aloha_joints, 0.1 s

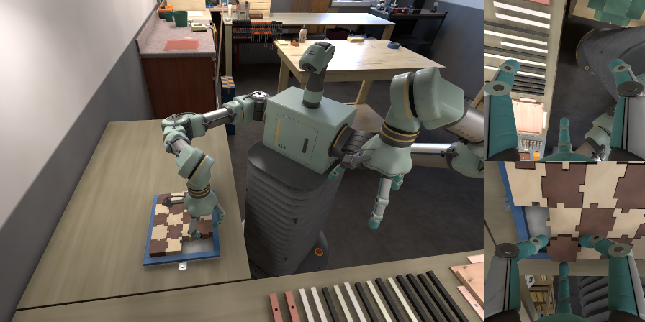R joints 92 15 -78 85 -135 129 4, 523 -35 55, 0 0 -100, -94 -35 0, 56, tips 0 -38 147, 31 18 146, -31 16 147. L joints 152 56 -107 109 -105 146 -93, 318 311 291, 0 0 -100, 0 -100 0, 142, tips 0 82 147, 71 -41 147, -71 -41 147. Torso joints 246. Base. Camera 802 347 703, -58 -49 -64, -66 75 3
[2.650, 0.984, -1.874, 1.899, -1.832, 2.550, -1.618, 1.00, 0.000, 0.082, 0.147, 0.071, -0.041, 0.147, -0.071, -0.041, 0.147, 1.609, 0.260, -1.357, 1.489, -2.364, 2.246, 0.071, 0.40, 0.000, -0.038, 0.147, 0.031, 0.018, 0.146, -0.031, 0.016, 0.147, 0.246, 0.000, 0.000, 0.000]

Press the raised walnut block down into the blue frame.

[2.650, 0.986, -1.874, 1.901, -1.832, 2.550, -1.618, 1.00, 0.000, 0.082, 0.147, 0.071, -0.041, 0.147, -0.071, -0.041, 0.147, 1.635, 0.247, -1.360, 1.466, -2.351, 2.260, 0.057, 0.44, 0.000, -0.039, 0.147, 0.033, 0.019, 0.147, -0.034, 0.019, 0.147, 0.246, 0.000, 0.000, 0.000]
